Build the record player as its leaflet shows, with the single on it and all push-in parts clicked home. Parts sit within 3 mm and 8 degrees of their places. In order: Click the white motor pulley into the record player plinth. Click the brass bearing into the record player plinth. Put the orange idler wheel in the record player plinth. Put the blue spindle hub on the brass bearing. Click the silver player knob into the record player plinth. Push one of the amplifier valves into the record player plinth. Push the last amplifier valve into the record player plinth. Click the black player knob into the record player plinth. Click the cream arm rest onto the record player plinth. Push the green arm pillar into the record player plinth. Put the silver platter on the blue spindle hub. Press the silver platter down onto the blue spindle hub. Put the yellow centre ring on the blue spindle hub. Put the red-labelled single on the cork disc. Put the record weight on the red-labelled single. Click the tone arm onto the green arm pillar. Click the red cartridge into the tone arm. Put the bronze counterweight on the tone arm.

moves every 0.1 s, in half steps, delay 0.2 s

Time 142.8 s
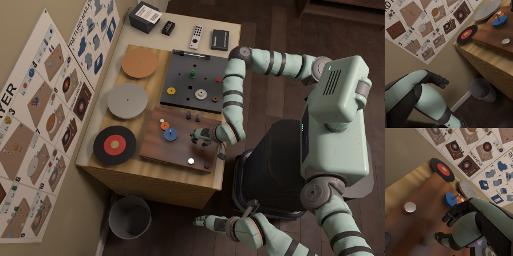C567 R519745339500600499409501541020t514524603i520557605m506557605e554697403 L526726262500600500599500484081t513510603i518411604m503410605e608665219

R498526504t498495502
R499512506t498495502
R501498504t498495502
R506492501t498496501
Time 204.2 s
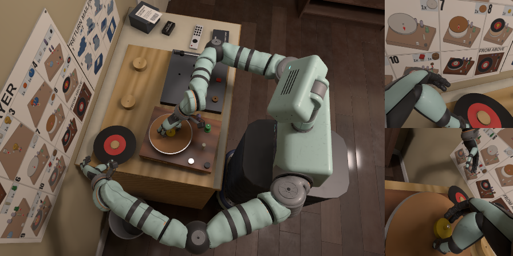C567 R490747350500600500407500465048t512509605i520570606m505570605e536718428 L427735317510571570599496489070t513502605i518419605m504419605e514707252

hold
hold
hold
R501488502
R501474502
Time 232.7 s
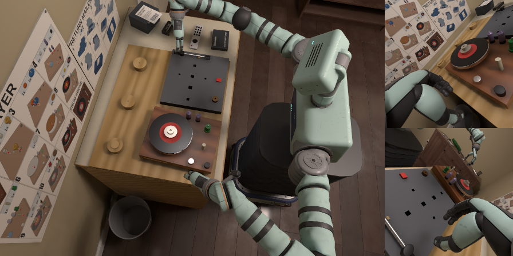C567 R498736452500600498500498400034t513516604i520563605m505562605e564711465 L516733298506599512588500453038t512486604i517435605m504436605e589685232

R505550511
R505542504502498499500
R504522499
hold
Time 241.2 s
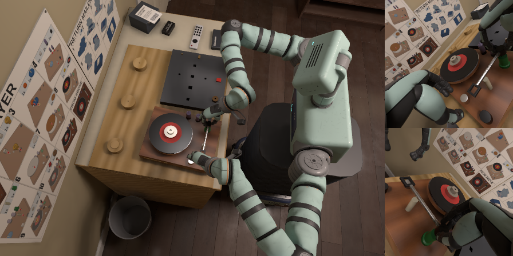C567 R528741358499600493400499497014t514524604i520550606m505551605e550699436 L518734316506599512588500452036t512485604i517437605m504436605e575685236

R503496500497500500500
hold
hold
R504504502t500510498m500496498
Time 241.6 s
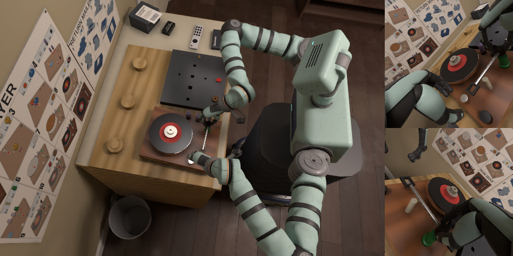C567 R527741358499599490400499498014t514524604i520550606m505551605e550701438 L518734316506599512588500452036t512485604i517437605m504436605e575685236

R504508502500498500500
R504512502
R503512500
R503506500
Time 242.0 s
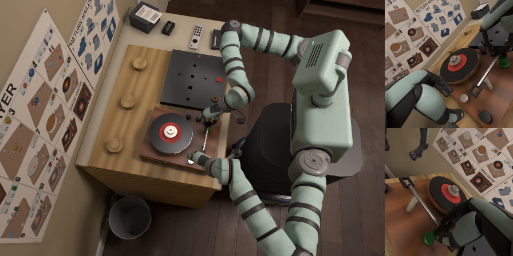C567 R528743358499599490400499497015t513523605i520550606m505551605e550702438 L518734316507599512588500452036t512485604i517437605m504436605e575685236

hold
R502500503t501511497i498493498
Rt501513496m500495498
Rt501514496i498492497m500494498 L502498503
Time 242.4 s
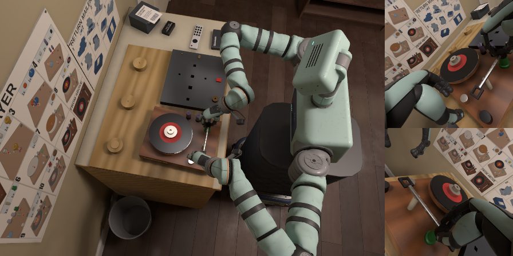C567 R528744358499599490400499497015t513523605i520550606m505551605e550703438 L519734316506599512588500452036t512485604i517437605m504436605e575685236

L505502514
L507508530
L510514540e463498520
L510520545
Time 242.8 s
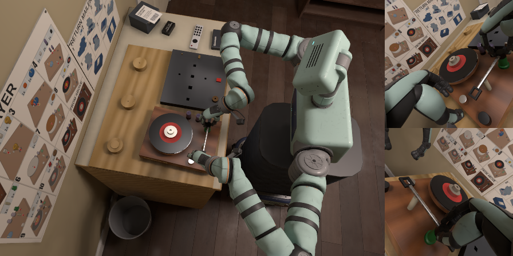C567 R528744358499599490400499497014t513524604i520550606m505551605e550703438 L519735318507599512588500452036t512485604i517437605m504436605e574685237

L508526538
L507532527
L505530514
L504524505
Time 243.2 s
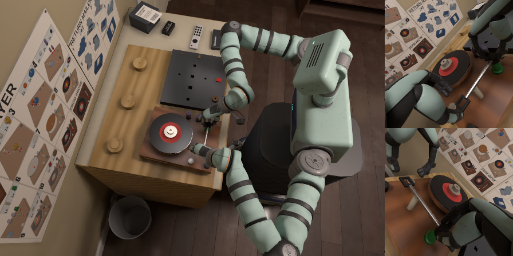C567 R528744358499599490400499497014t513524604i520550606m505551605e550703438 L520741326507599512588500452036t512485604i517437605m504436605e566686241

L504512502
hold
hold
L501496502t500498500i500502500m500502500
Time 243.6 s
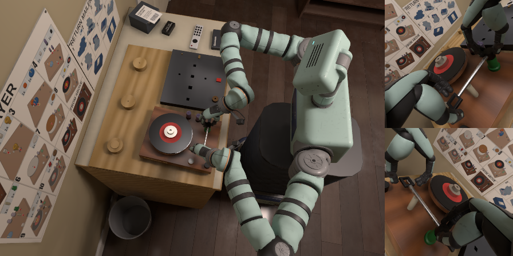C567 R528744358499599490400499497014t513524604i520550605m505551605e550703438 L521746327507599512588500452036t512485604i517437605m504436605e563688242

Lt500496500i500504500m500504500
Lt500496500m500504500
Lt500496500i500504500m500504500
Lt500496500i500504500m500504500
Lm500504500
Lt500496500i500504500m500504500
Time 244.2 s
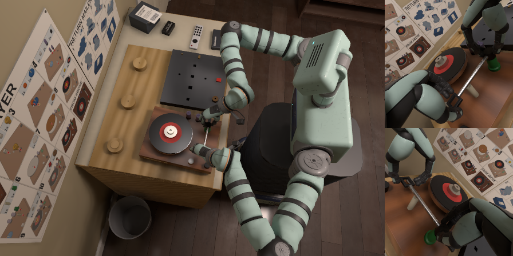C567 R528744358499599490400499497014t513524604i520550605m505551605e550703438 L521746327507599512588500452028t513481604i517441605m504441605e563688242

Lt500496500i500504500m500504500
Lt500501500i500499500m500504500
Lm500504500
Lm500505500
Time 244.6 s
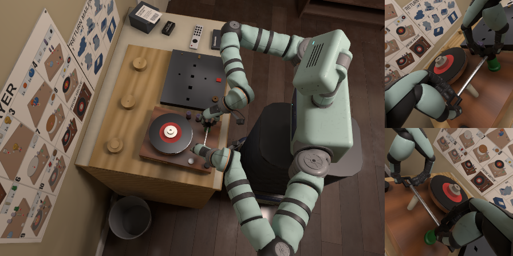C567 R528744358499599490400499497014t513524605i520550606m505551605e550703438 L521746327506599512588500452021t513478605i517444605m504445605e563688242

Lt500498500i500501500m499500500
Lt500492499i500504500
Lt500490498i500505499m500500499
Lm500502499
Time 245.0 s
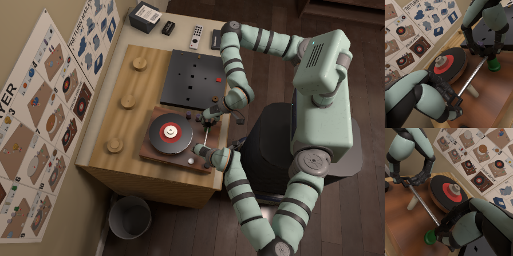C567 R528744358499599490400499497014t513524605i520550606m505551605e550703438 L521746327506599512588500452022t513480605i517443605m504449605e563688242

Li500505499m500504499
Lt500494499m500504499
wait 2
Rt501510497i499494498m500496498
Rt500503499i500498499m500498499
Rt500499500i500501500m500501500
Rt500499500i500501500
Rt500498500i500502500m500502500
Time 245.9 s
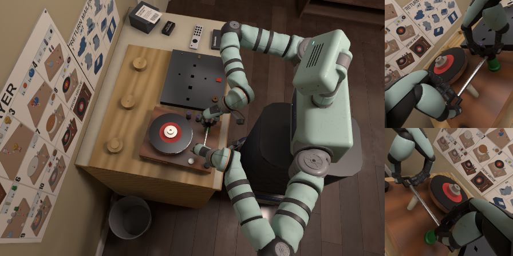C567 R528744358499599490400499497016t513523604i520551605m506551605e550703438 L521746327506599512588500452019t513478605i517445605m503448605e563688242

Rt500498500i500502500m500503500
Rt500495500i499508500m500507500
Ri500507500
Rt500499500
hold
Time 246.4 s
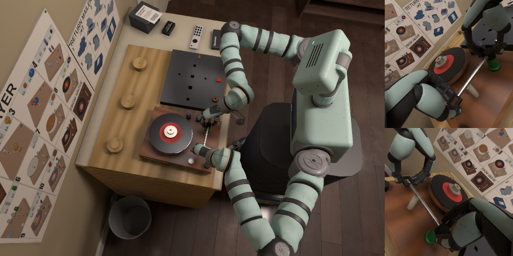C567 R528745358499599490400499497025t513519605i520556606m506557605e550703438 L520746327507599512588500452019t513478605i517445605m503448605e563688242

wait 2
R503496500
R503484500503500500500
R498474501
R491478502504500499500
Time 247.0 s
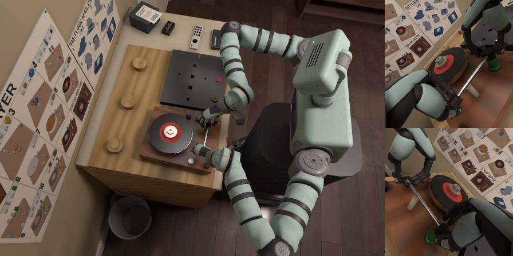C567 R528744358499599490400499497028t513519605i520560606m506560605e550703438 L520746327506599512588500452019t513478605i517445605m503448605e563688242

R484488499509500498500
R482494499512500499500
R482496499513500501500
R490496500
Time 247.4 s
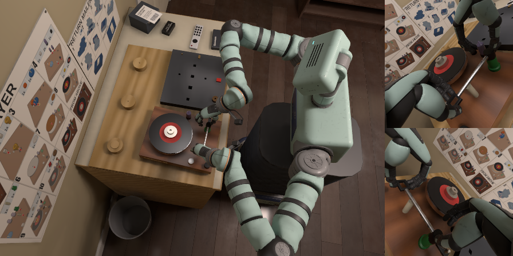C567 R525741358500600495400500497028t513519605i520560606m506560605e550699436 L521746327506599512588500452019t513478605i517445605m503448605e563688242

hold
hold
R502498503500500500500
hold
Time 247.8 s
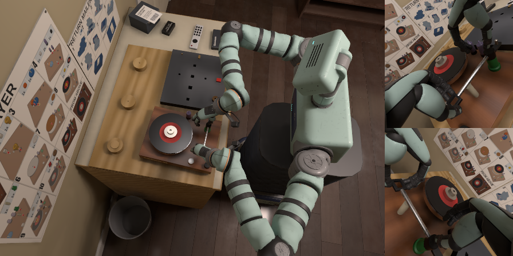C567 R523741358500600500400500497028t513519605i520560606m506560605e549698433 L520746327506599512588500452019t513478605i517445605m503448605e563688242

L501498502t499493498
L500498503
L500496503
L501496502
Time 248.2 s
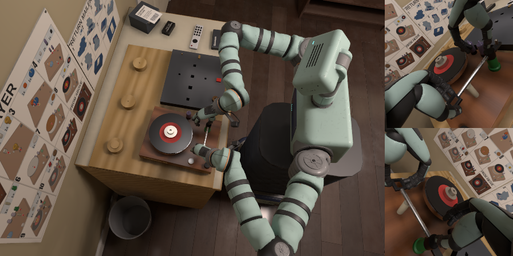C567 R522741358500600500400500497028t513519605i520560606m506560605e549698433 L520746327506599512588500452019t513478605i517445605m503448605e563688242

hold
hold
hold
L506496501
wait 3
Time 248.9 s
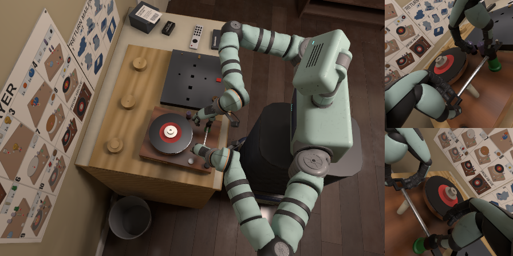C567 R522741358500600500400500497028t513519605i520560606m506560605e549698433 L520746327507599512588500452019t512478604i517445605m503448605e563688242

R503504500
R503512500
R503516500
R502520503
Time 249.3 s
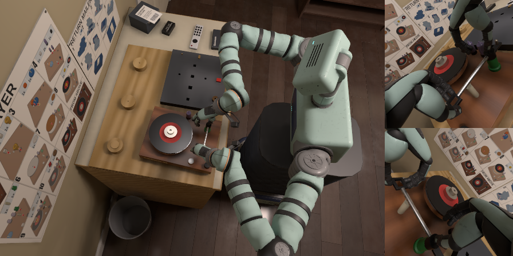C567 R522742358500600500400500497028t513519605i520560606m506560605e549698433 L520746327506599512588500452019t512478604i517445605m503448605e563688242

R502526503
R501530502t500499501e497532500
R500532503
hold
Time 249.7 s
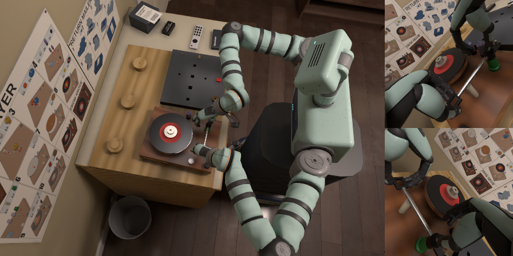C567 R523742357500600499400500497027t513520604i520560606m506560605e549699434 L521746327506599512588500452019t512478604i517444605m503448605e563688242

hold
R500528503t500498502
R500514503
R501498504t500497502
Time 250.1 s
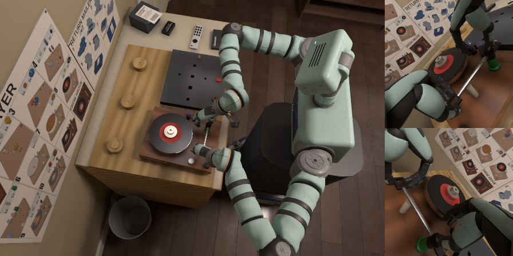C567 R523742357501600499400501497027t512520603i520560606m506560605e549701434 L521746327506599512588500452019t512477604i517444605m503448606e563688242

R507492502
R518490501
R528492501
R530500503t500501499
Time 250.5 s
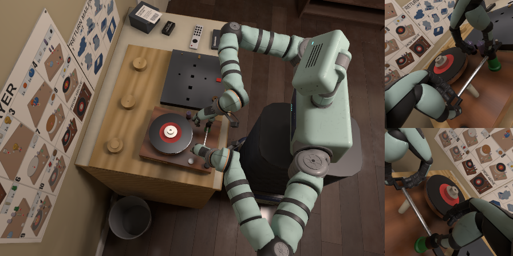C567 R523742358501600500400501497029t513518605i520560606m506560605e549699433 L520746327507599512588500452019t512478604i517445605m503449605e563688242

R520512503
R508522501
R504516502
hold
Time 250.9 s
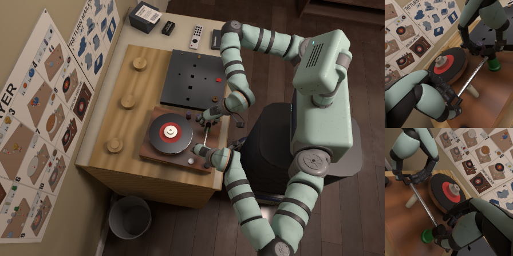C567 R528743358500600500400500497028t513519605i520560606m506560605e549698434 L520746327506599512588500452019t512478604i517445605m503448605e563688242

R503498500
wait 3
Rt500505500i500494500m500495500
hold
Rt500505500i500494500m500495500
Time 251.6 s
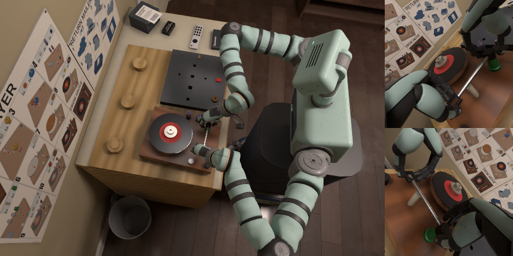C567 R528745358500600500400500497028t513519604i520560606m506560605e549699433 L520746327506599512588500452019t512478604i517445605m503448605e563688242

Rt500499500i500494500m500495500
Rt500499500i500494500m500495500
Ri500497500m500495500
Rt500503499i499497499m500499499
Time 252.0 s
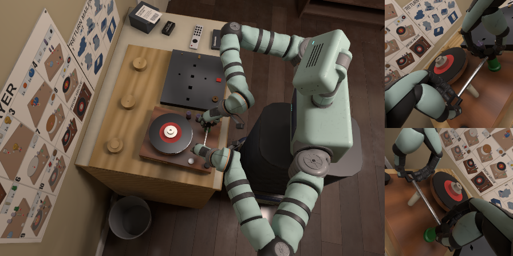C567 R528745358500600500400500497019t513522605i520553606m506554605e549699433 L520746327506599512588500452019t512478604i517445605m503448605e563688242

Rt500506499i499497499m500499499
R504494502
R504490502
R504490502t500504499
hold
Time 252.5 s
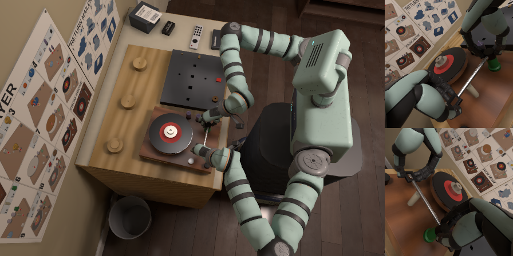C567 R528745358500600500400500497017t513522604i520552606m506552605e549699433 L520746327506599512588500452019t512478604i517445605m503448605e563688242

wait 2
Rt500502500i500498500 Lt500496499i500502499m500501499
Rt500500501i500501500m500500501 Lt500499500i500501500m500501500
Rt500499500m500501500 Lt500501500i500499500m500499500
Rt500498500i500502500m500502500 Lt500502500i500498500m500498500
Rt500498499i500502499m500503499 Lt500502500i500497500m500497500
Rt500497500i500503500m500503500 Lt500503500i500497500m500497500
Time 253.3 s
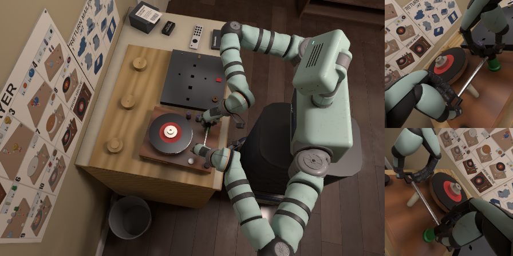C567 R528744358500600500400500497018t513522605i520553606m506553606e549699434 L520746327506599512588500452021t512479605i517444605m503447606e563688242

Rt500493500i499510500m500508500 Lt500507500i500493500m500489500
Rt500495500i499509500 Lt500505500
Rt500497500i500506499
hold
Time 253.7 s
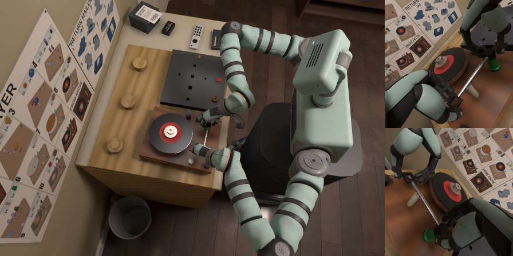C567 R528744358500600500400500497029t513518605i520559606m506559606e549699434 L520746327506599512588500452032t512484604i518438605m503440606e563688242

hold
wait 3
R503490500
R503480500 L501492502
R502474503 L503474500
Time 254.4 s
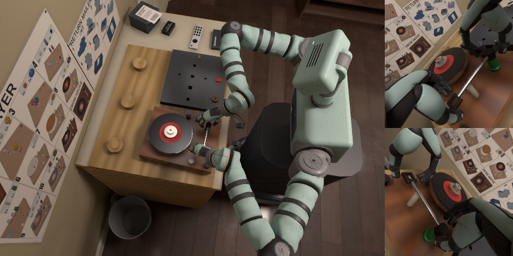C567 R528744358500600500400500497034t513516605i520563605m506562605e549699434 L520746327507599512588500452038t512486604i518436605m503435605e563688242

R503472508500498500500 L503450498
R507474520500490500500 L501446492
R513482535500480500500e511522552 L499458481
R515490548500472500500e517540567 L497474472
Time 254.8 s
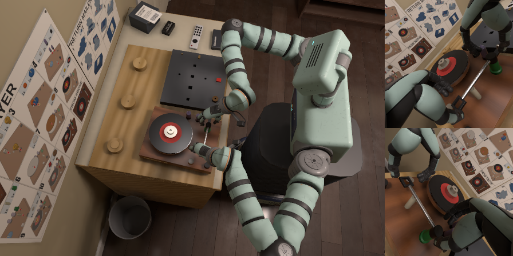C567 R528740358500600500400500496034t513516605i520563605m506562605e550695434 L520740327506599512588500452038t512486604i518436605m503435605e565686241

R514496557500466500500 L495488466
R515496558500464500500 L496494464
R517498557500464500500 L496496464
R517498557500464500500 L496496464
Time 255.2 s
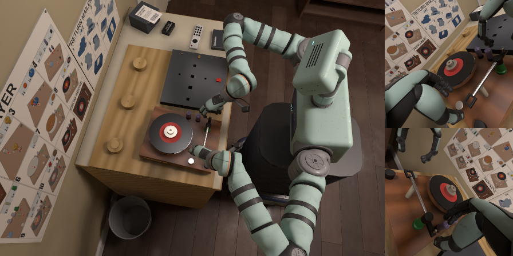C567 R530737368500600500403500476034t513516605i520563605m506562605e554702448 L519735321506599512588500452038t512486604i518436605m503435605e571685238

R518498559500464500500 L496496464
R517498560502464499500 L496494464
R515498558502466499500e553532555 L497494465
R517498557500464500500e555530551 L497496465
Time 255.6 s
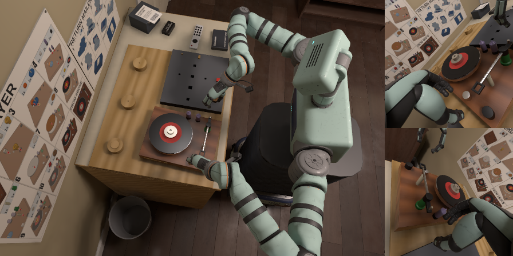C567 R533737380499600499413499451034t513516605i520563605m506562605e564710465 L518734312506599513588500452038t512486604i518436605m503435605e578685235

R517498557500464500500e556524546 L496496464
R515498558502464499500 L496494461
R515496558502464499500 L496494464
R517498557500464500500 L496496464
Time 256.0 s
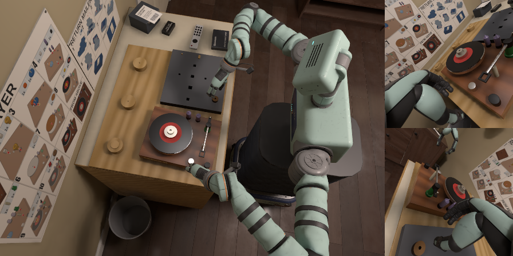C567 R537737393500600499430499429034t513516605i520563605m506562605e576716477 L517734304506599513588500452038t512486604i518436605m503435605e584685233

R515498558500464500500 L496496464
R515498558503464500500 L496496464
R515498558503464500500 L496494464
R515500554500466500500 L496496464
